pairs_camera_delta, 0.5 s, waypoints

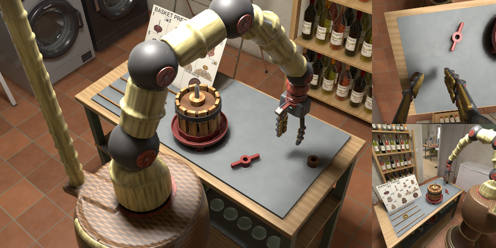R 368 38 1584, 6 71 70, -69 -48 54, 60. Base. Camera 1315, -7 -70 -71

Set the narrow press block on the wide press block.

position x=+90 y=+67 z=+24 rotation rx=+0.7 ry=+7.7 rz=+6.8 | base forward=+0 left=+0 turn_left=+0.0
